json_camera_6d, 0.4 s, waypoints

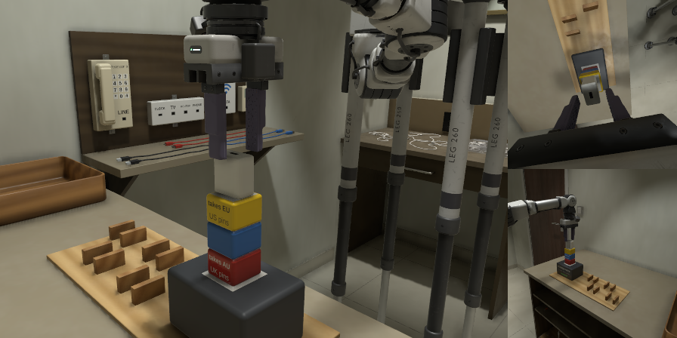R -20 -29 499, 0 96 27, 69 -19 70, 48. Camera 368, 1 -96 -27
{"arm": {"position": [-0.020, -0.029, 0.499], "rotation": [-0.721, -0.187, 0.667, 0.693, -0.191, 0.695], "gripper": 0.048}}

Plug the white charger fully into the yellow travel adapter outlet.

{"arm": {"position": [-0.003, -0.081, 0.513], "rotation": [-0.721, -0.187, 0.667, 0.693, -0.191, 0.695], "gripper": 0.048}}
